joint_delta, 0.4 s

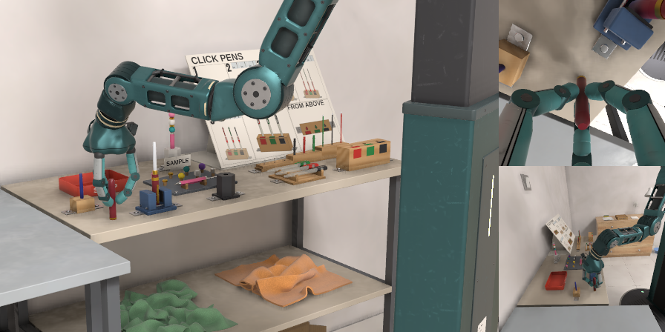R joints -14 19 78 -22 -65 -144, 541 78 45, -2 1 -100, -95 32 2, 9, tips 0 -13 152, 11 6 152, -11 7 152. Torso joints 714. Base. Camera -514 1266 504, 51 -82 -24, -85 -53 0

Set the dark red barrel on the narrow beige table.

R499501497498499501507t500496500i503502501m496502500 B500500500
